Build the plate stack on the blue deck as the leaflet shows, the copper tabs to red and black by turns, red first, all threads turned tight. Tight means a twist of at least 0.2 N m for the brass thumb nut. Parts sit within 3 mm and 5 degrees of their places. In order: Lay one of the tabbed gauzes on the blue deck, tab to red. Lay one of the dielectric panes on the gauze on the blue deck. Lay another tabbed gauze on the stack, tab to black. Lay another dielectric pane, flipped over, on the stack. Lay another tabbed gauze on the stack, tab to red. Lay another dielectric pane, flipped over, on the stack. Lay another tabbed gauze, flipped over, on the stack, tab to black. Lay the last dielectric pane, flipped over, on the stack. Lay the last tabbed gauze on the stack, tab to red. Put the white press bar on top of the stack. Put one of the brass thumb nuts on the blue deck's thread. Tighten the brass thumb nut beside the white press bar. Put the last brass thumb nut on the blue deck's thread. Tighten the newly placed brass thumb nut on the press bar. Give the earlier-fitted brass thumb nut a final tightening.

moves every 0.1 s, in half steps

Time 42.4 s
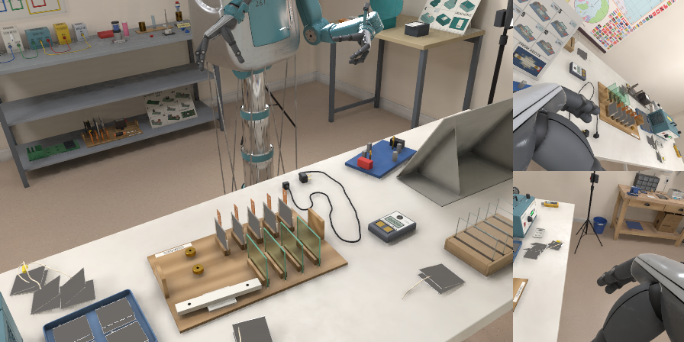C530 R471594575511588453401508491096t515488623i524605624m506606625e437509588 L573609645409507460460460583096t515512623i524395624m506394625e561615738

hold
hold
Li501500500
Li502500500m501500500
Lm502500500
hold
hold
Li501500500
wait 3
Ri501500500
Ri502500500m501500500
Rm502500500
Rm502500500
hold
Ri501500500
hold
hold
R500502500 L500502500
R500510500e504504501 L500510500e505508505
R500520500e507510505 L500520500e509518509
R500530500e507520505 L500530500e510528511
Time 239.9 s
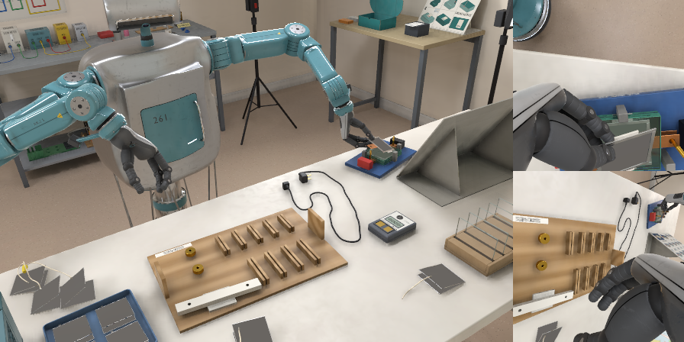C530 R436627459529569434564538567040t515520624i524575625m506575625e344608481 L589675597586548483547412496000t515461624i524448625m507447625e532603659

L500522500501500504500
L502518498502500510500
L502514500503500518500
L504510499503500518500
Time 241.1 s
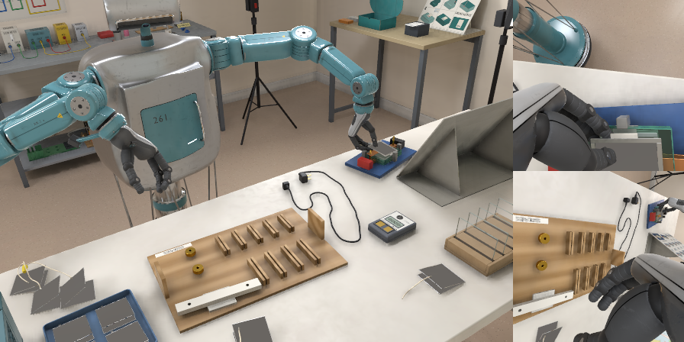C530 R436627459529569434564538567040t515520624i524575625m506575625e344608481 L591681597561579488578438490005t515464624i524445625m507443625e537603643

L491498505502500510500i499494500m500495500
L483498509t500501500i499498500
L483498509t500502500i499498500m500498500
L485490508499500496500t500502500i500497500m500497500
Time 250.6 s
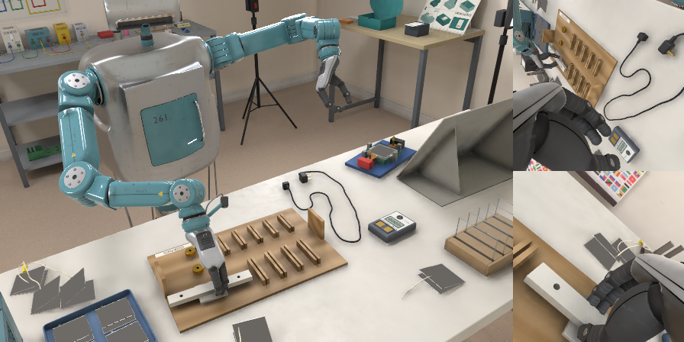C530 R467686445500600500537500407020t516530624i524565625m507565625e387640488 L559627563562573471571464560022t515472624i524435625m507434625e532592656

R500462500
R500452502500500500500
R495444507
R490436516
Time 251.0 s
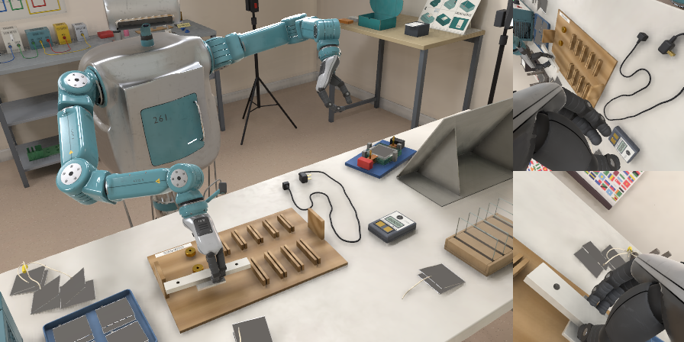C530 R467675446500600500536500407020t516530624i524565625m507565625e387637486 L559627563562573471571464560022t515472624i524435625m507434625e532592656

R481432531500498500500
R471432549
R459436563500496502500e463486485
R454440572500496502500e464486487
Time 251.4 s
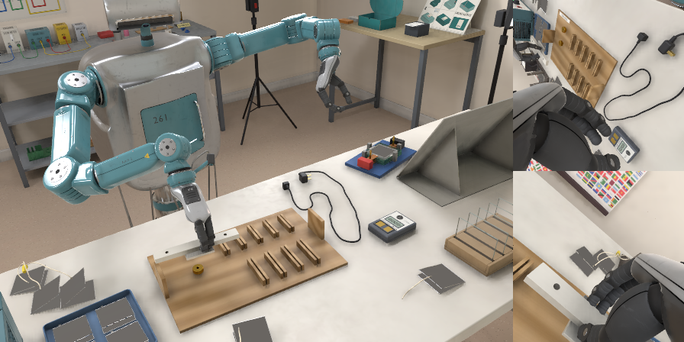C530 R461662455500600500538500407020t516530624i524565625m507565625e381635483 L559627563562573471571464560022t515472624i524435625m507434625e532592656

R456448569500496502500e470490490
R463454560
R474468542502498502500
R484480527
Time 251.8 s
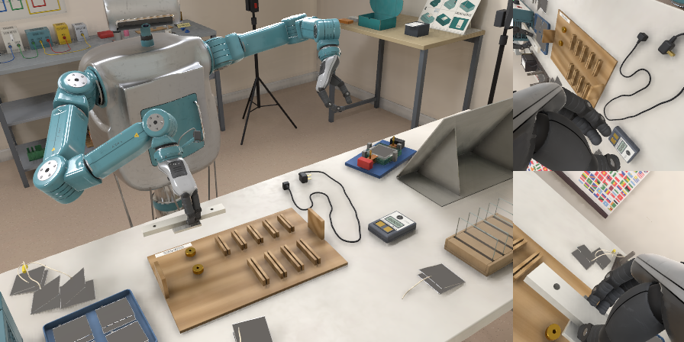C530 R453653468500600499540499408020t516530624i524565625m507565625e376633482 L559627563562573471571464560022t515472624i524435625m507434625e532593656

R492492513
hold
hold
hold
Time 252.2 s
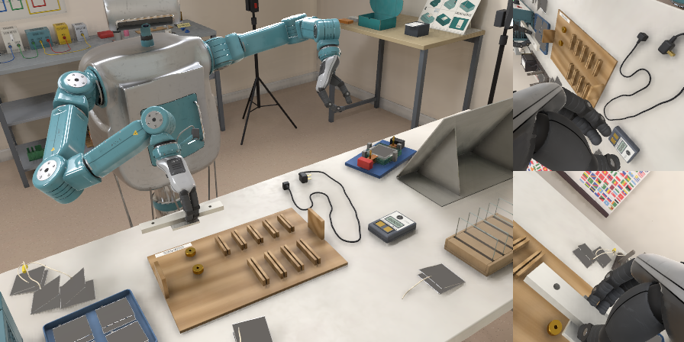C530 R452652469499600500540500408020t516530624i524565625m507565625e376633482 L559627563562573471571464560022t515472624i524435625m507434625e532593656

B500502501
R500498500 B501508503
B502516506
B503525510
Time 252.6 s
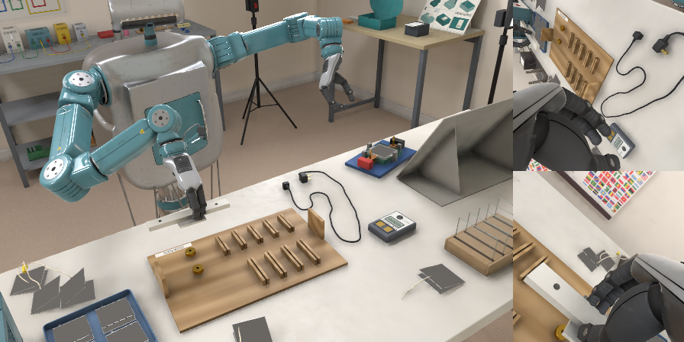C530 R458652472500600500541500409020t516530624i524565625m507565625e380633484 L564627568562573472570463561022t515472624i524435625m507434625e534593660

B504533513
B505540516
B505546519
B506552521
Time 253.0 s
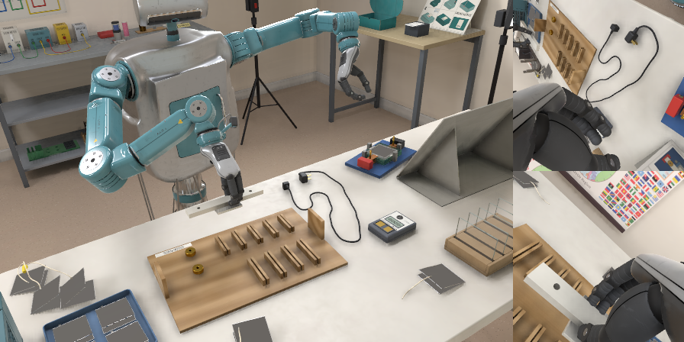C530 R480652486499600500546500411020t516530624i524565625m507565625e400633492 L581627587563573476567463564022t515472624i524435625m507434625e546593675

B507557523
B507561525
B507564526
B507566527
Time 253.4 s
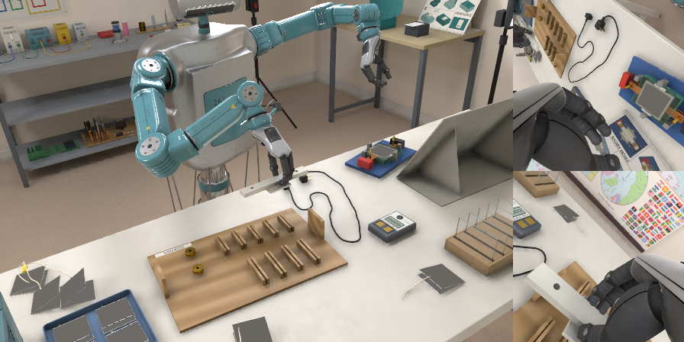C530 R512652508499600500553500415020t516530624i524565625m507565625e431633507 L605627616565573481562464570022t515472624i524435625m507434625e562593701

B507568527
B507568527
B507567527
B507565527
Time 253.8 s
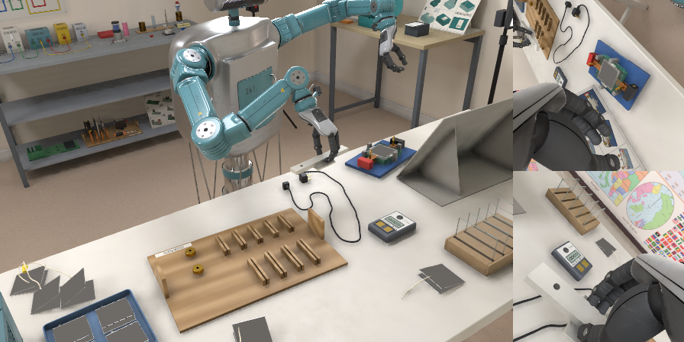C530 R545652535499600500560500420020t516530624i524565625m507565625e464633527 L628627650566573486556464575022t515472624i524435625m507434625e578593731

B507562526
B506558524
B506554522
B505548519
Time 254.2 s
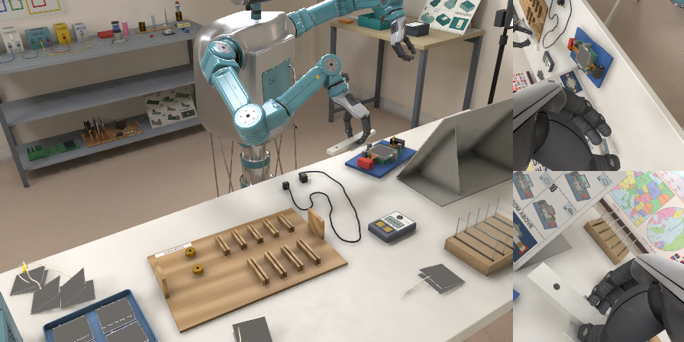C530 R570652559499600500566500425020t516530624i524565625m507565625e491633546 L644627681567573491550464578022t515472624i524435625m507434625e589593759

B505541516
B504534514
B503527511
B502519508
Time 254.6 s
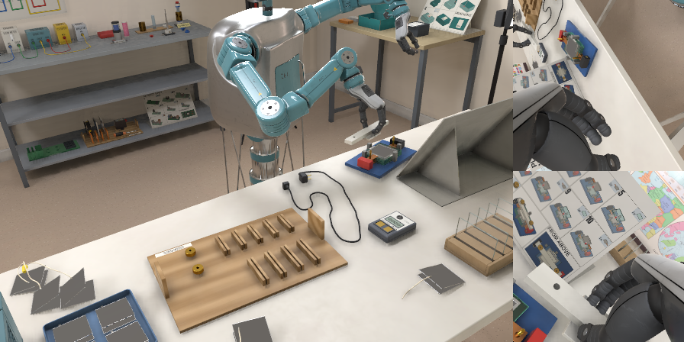C530 R584652574499600500569500427020t516530624i524565625m507565625e507633559 L653627698568573494547464580022t515472624i524435625m507434625e595593775

B502510504
hold
hold
hold
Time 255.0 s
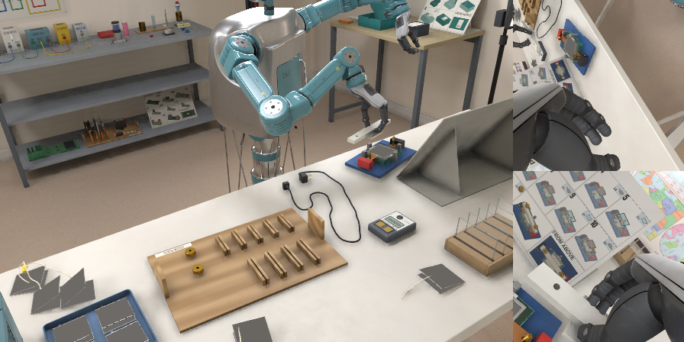C530 R585652575499600500569500427020t516530624i524565625m507565625e509633561 L654627699568573494547464581022t515472624i524435625m507434625e596593778

hold
hold
hold
hold
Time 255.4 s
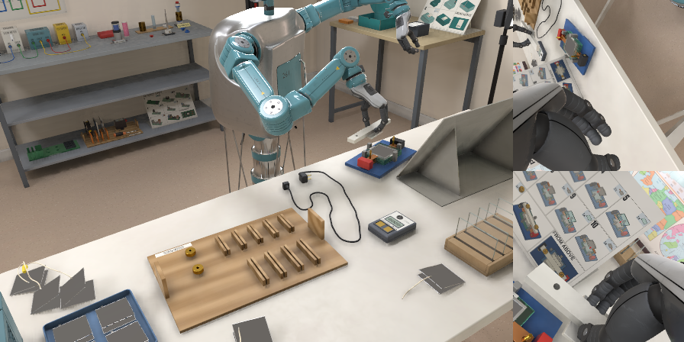C530 R585652575499600500569500428020t516530624i524565625m507565625e509633561 L654627699568573494547464581022t515472624i524435625m507434625e596593778

R505506507
R513514518
R526526535
R536538549
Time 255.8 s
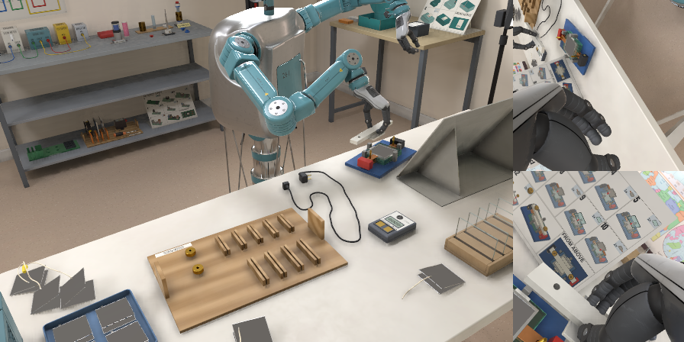C530 R589656580499600500569500428020t516530624i524565625m507565625e512634563 L654627700568573494547463581022t515472624i524435625m507434625e596593778

R546548562
R551554567500502498500
R548552565
R541544556
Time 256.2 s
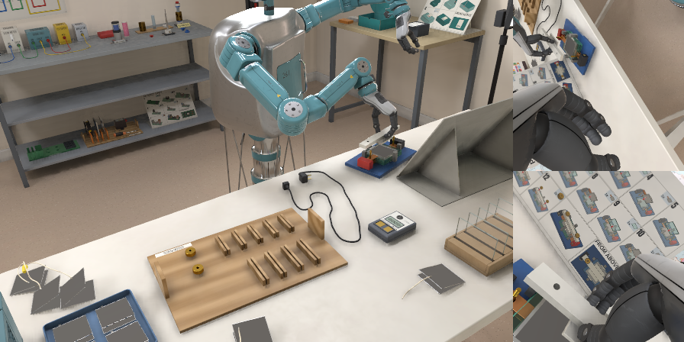C530 R598666592500600500568500427020t516530624i524565625m507565625e522640573 L654627700568573494547463581022t515472624i524435625m507434625e596593778

R528530540
R516520524
R508508511
R503502504
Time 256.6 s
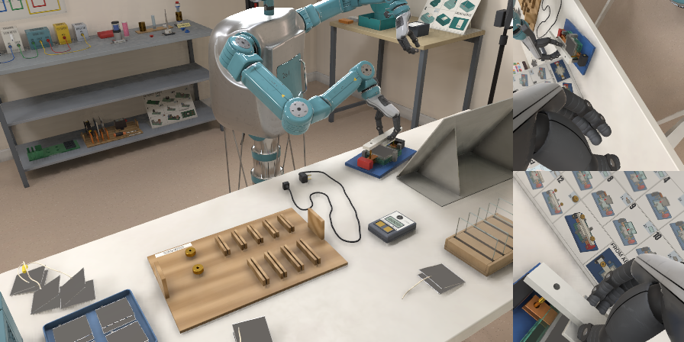C530 R603671598500600500568500427020t516530624i524565625m507565625e526642578 L654627700568573494547463581022t515472624i524435625m507434625e596593778

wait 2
R500502498
R500506498
R500510500
R500510500e500498498
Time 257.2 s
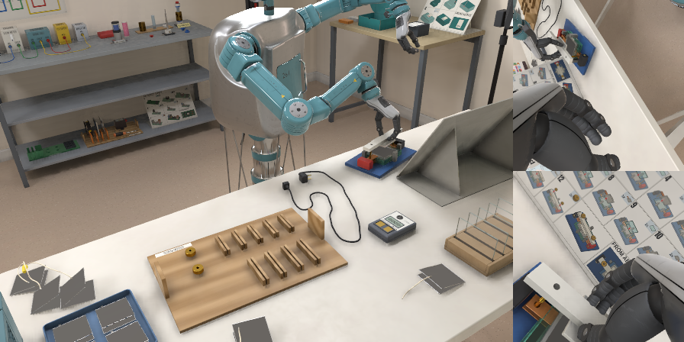C530 R603672598500600500568500427020t516530624i524565625m507565625e525642578 L654627700568573494547464581022t515472624i524435625m507434625e596593778

R500510500
R500510500
R500512500
R500510500
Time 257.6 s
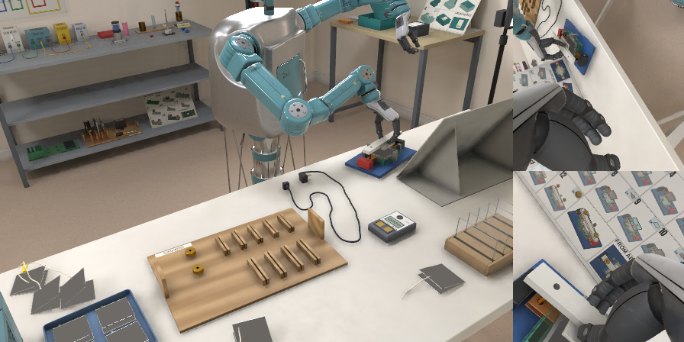C530 R603675598500600500568500427020t516530624i524565625m507565625e525643578 L654627700568573494547464581022t515472624i524435625m507434625e596593778

R500510500
R500512500
R500512500
R500510500
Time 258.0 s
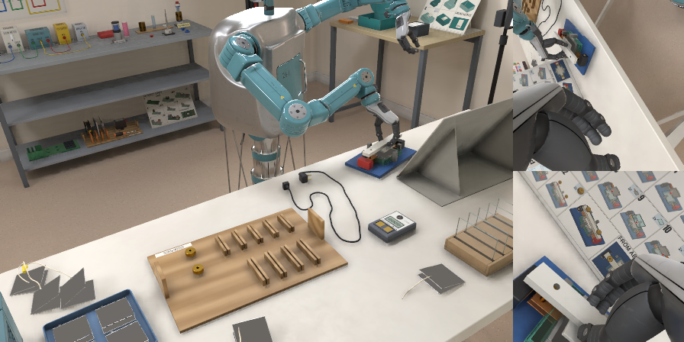C530 R603677598500600500568500427020t516530624i524565625m507565625e524644578 L654627700568573494547464581022t515472624i524435625m507434625e596593778

R500510500
R500510500
R500512500
R500510500t503527490i499486496m498485494
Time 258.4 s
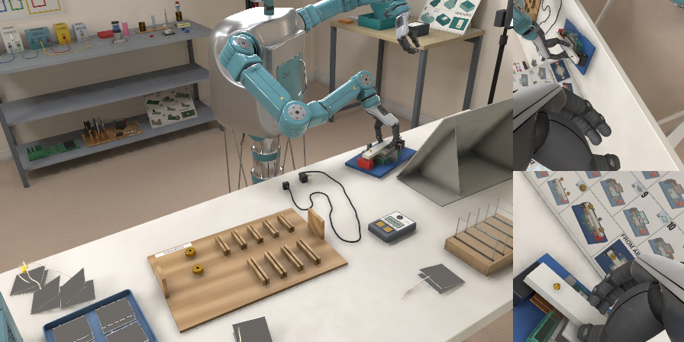C530 R603679598500600500568500427020t516530624i524565625m507565625e524645579 L654627700568573494547464581022t515472624i524435625m507434625e596592778

R500500500
hold
R500500500
hold
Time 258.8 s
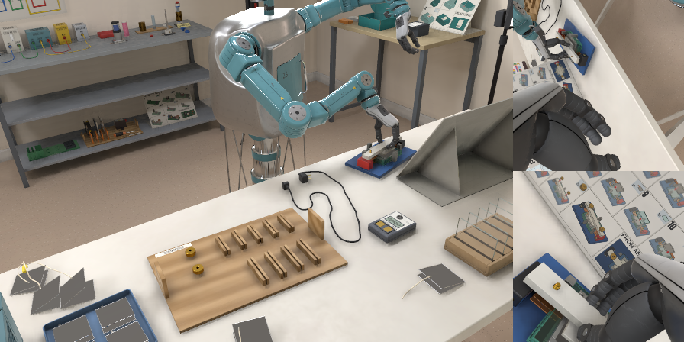C530 R603679598500600500568500427020t516529624i525564625m506564625e524645579 L654627700568573494547464581022t515472624i524435625m507434625e596593778

hold
hold
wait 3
R500500500498502500500
hold
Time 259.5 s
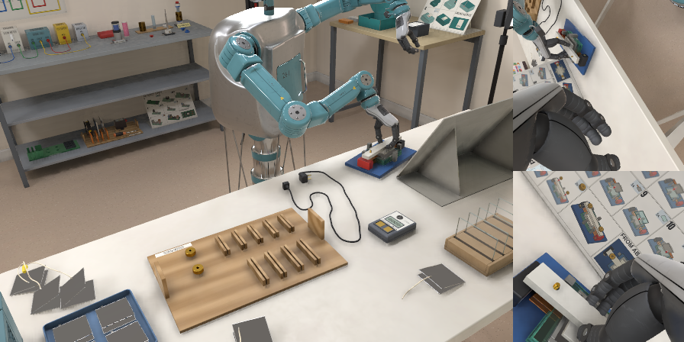C530 R603679598500600499568499427020t516529624i525564625m506564625e524645579 L654627700568573494547464581022t515472624i524435625m507434625e596593778

R500502500
R500506500
R500508500
R500506500
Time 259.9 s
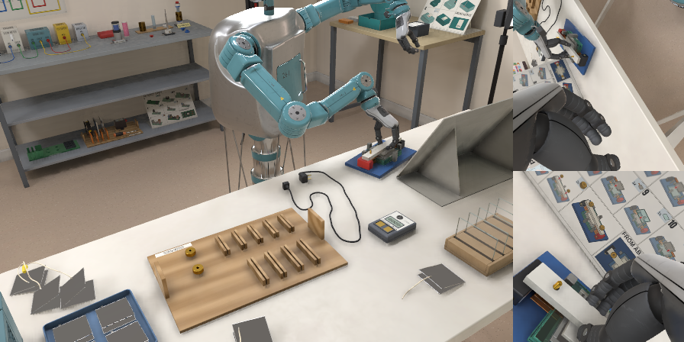C530 R603680598500600499568499426020t516529624i525564625m506564625e524645579 L654627700568573494547464581022t515472624i524435625m507434625e596593778

hold
R500502500
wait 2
Rt502517495i498492498m500492497
Rt500503500i500499500m500498500
Rt500499500i500501500m500501500
Rt500499500i500501500m500501500
Rt500498500i500502500m500502500
Rt500498500i500503500m500502500
Rt500493500i500508500m500508500
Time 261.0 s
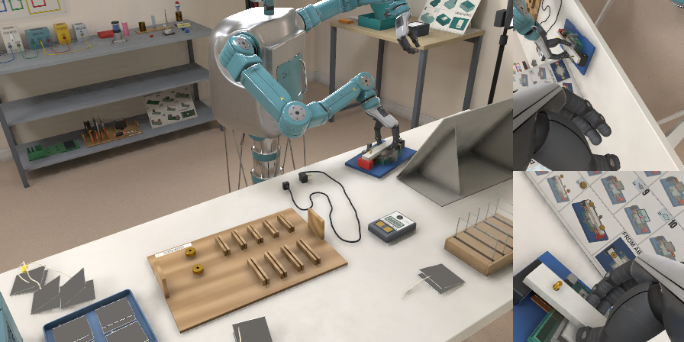C530 R603680598500600499568499426025t515527624i525567626m506567626e524645579 L654627700568573494547464581022t515472624i524435625m507434625e596593778

Rt500491500i499509500m500508500
Rt500491500i499508500
hold
R500498500t499500500i499501500m500502500
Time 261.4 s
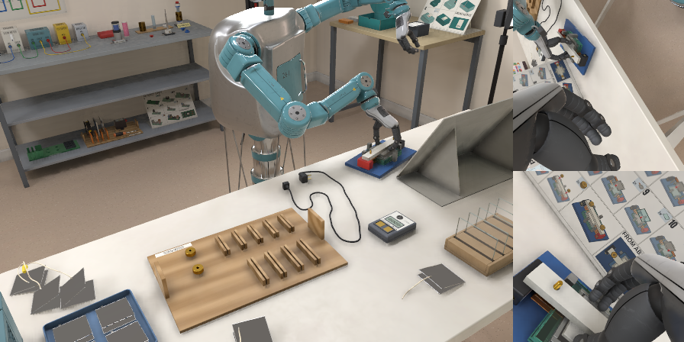C530 R603680598500600499568499426041t515518624i524575626m506574625e524645579 L654627700568573494547464581022t515472624i524435625m507434625e596593778

R500490500t500502500i500498500
R500474500t500503500i500497500m500501500
R500454500m500499500
R502440500m500498500
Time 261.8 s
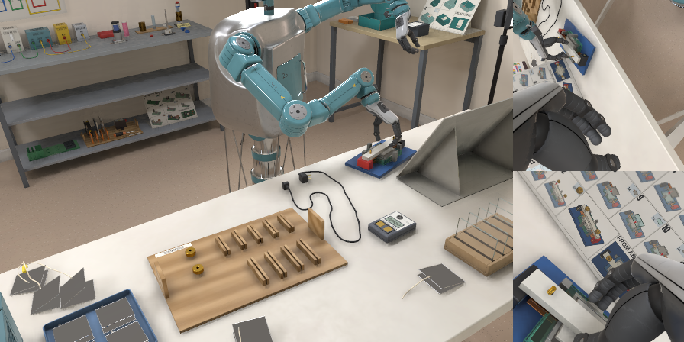C530 R603675598500600499568499426039t515520624i524574626m506575625e525644579 L654627700568573494547464581022t515472624i524435625m507434625e596593778

R502436500
R500442500
R500458500
R500476500
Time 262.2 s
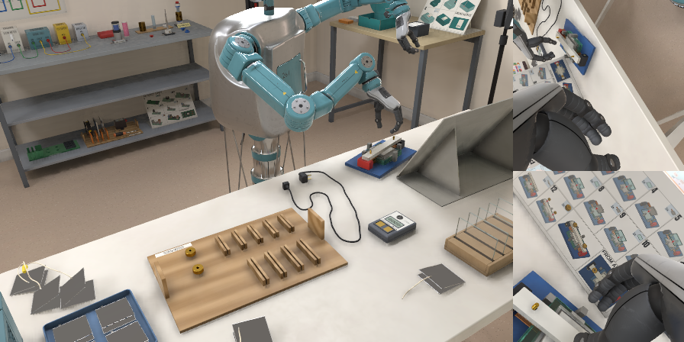C530 R603663598500600499568499426038t515520624i524573626m506573625e528639578 L654627700568573494547464581022t515472624i524435625m507434625e596593778

R500490500
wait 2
Ri500501500
R500500500t500494501i499508501m499492496
Rt500483502i496519502m499478482
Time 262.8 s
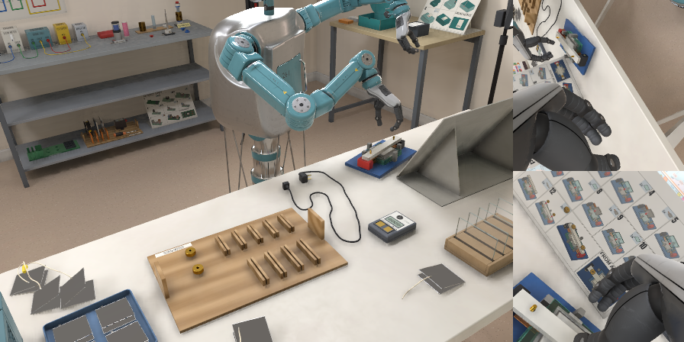C530 R603662598500600499568499426039t515519625i524575626m506572624e528638578 L654627700568573494547464581022t515472624i524435625m507434625e596593778

Rt500474500i495523500m499471462
Rt500474497i494521497m500481461
Rt500483497i495514496m501493470
hold
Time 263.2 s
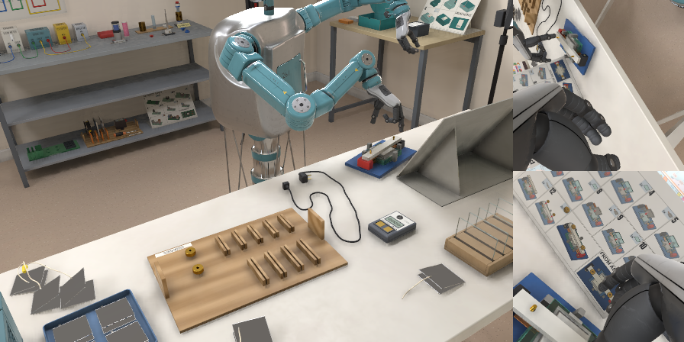C530 R603662598500600499568499426064t515493624i518600625m505544585e528638578 L654627700568573494547464581022t515472624i524435625m507434625e596593778

Rm501500493
hold
hold
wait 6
R493494493500502500500t500508502i499490502
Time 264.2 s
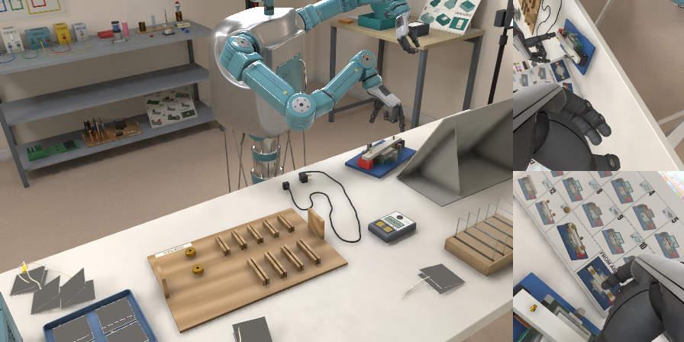C530 R603662598500600499568499426072t515488623i516605623m507544574e528638578 L654627700568573494547464581022t515472624i524435625m507434625e596593778

R481488485500506500500t500514502i499484502e489492483
R463480471500512500500t500515501i500483501
R447474458500516500500t500511500i500488500
R431474446500520500500t500509499i500488500e456482450
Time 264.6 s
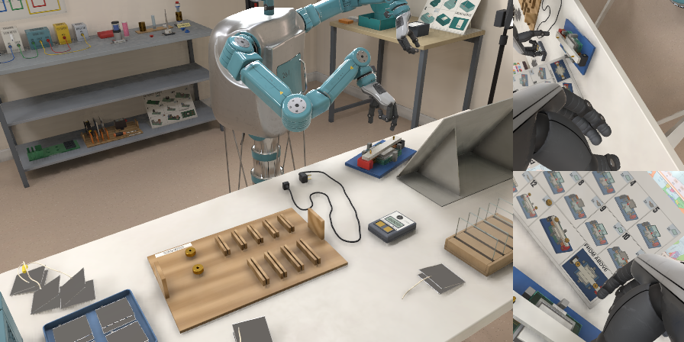C530 R595658592500600499562499421047t515503625i515587625m507544574e524637573 L654627700568573494547464581022t515472624i524435625m507434625e596592778

R422476437500524502500t500511499i500488500e445452430
R417482434500526502500t500512500i500495500e434438425
R415488432500526502500t500510500i500495500e425444433
R413494432500526502500t500505500i501493499m500499499e419458446
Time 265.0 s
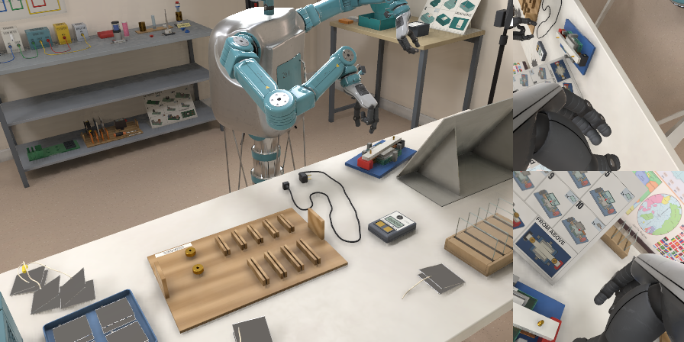C530 R580654580500600499549499413031t515514624i515577625m507544574e510627559 L654627700568573494547464581022t515472624i524435625m507434625e596592778

R414496430500526502500t500499500i500498500m500499500e414458453
R414498430500526502500t500502500e411450459
R415502432500526500500t501509499i501492499m500500499e406444466
R415504432502524500500t500502500i500501500m500501500e401452477
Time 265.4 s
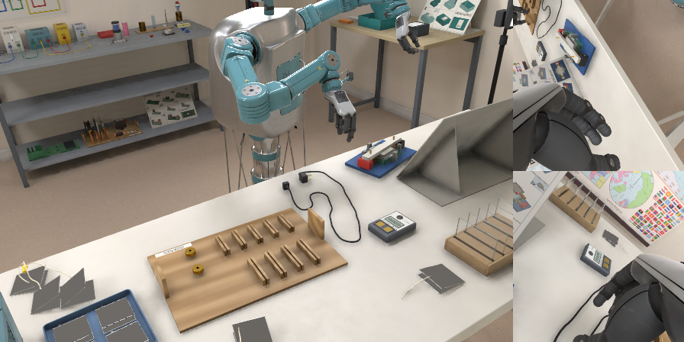C530 R559654564500600499529499404023t515519624i515573625m507543574e491617550 L654627700568573494547464581022t515472624i524435625m507434625e596593778

R415504432502524502500i500502500e401468487
R415506432500526502500e404478496
R415508432500526500500t500499500
R415508432500526500500
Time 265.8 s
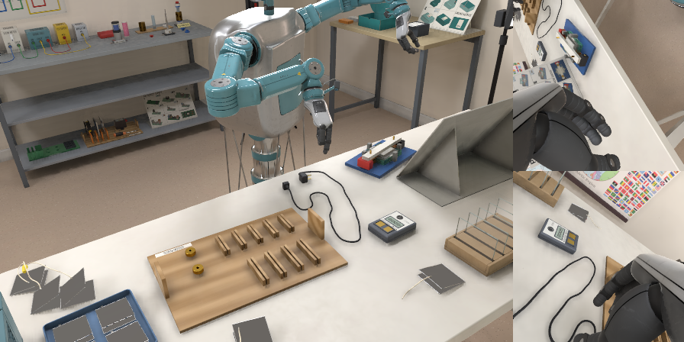C530 R540655550500600500510500401025t515519624i515574625m507544574e469611550 L654627700568573494547464581022t515472624i524435625m507434625e596592778

R415510432500526500500
R415510432500524500500
R415510432500524500500
R415512432500526502500
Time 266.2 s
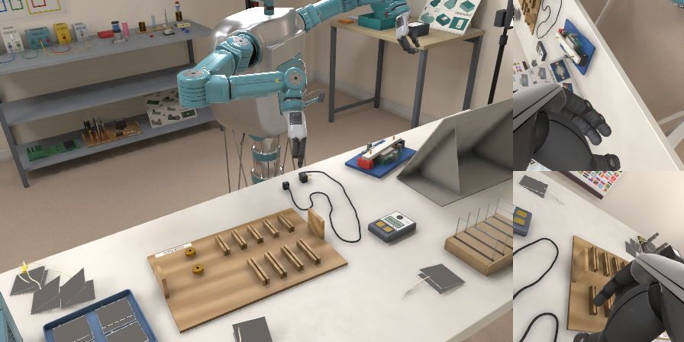C530 R522657536500600500492500400025t515520624i515574625m507544574e451605554 L654627700568573494547464581022t515472624i524435625m507434625e596592778

R415514434500526502500
R415514434498526500500
R415514432498524500500
R415516432500524500500
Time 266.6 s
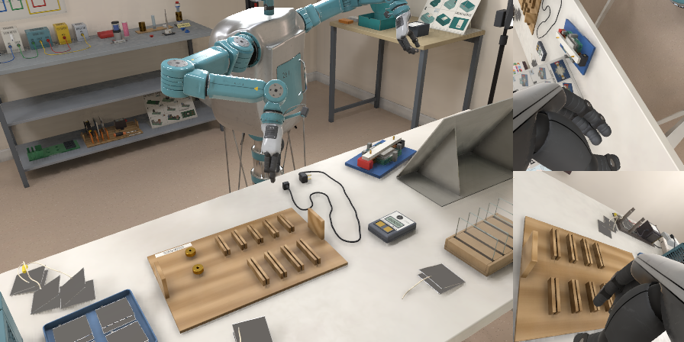C530 R503661522500600500473500404025t515520624i515574625m507544574e439599560 L654627700568573494547464581022t515472624i524435625m507434625e596592778

R415516432500526500500
R415516434500526500500
R417516434498526500500
R417520434498524500500e485500510
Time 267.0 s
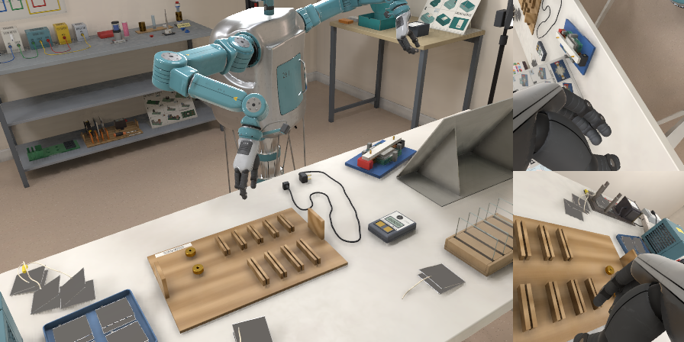C530 R485664507500600500455500411025t515520624i515574625m507544574e434595564 L654627700568573494547464581022t515472624i524435625m507434625e596592778

R417522434500524500500
R417522434500526500500
R417524434498526500500
R417526436498524500500
